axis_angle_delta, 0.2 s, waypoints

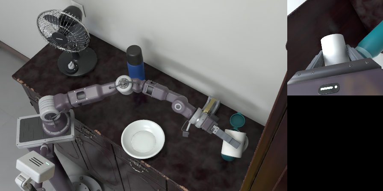R 818 -301 231, 70 -65 -29, 12 51 -85, 78. Camera 454 -939 1556, 3 57 -82, 99 -15 -6

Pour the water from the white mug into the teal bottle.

position: -0.1 -0.3 -0.4; rotation: -0.94 0.34 0.00 6.5; gripper: 6.8
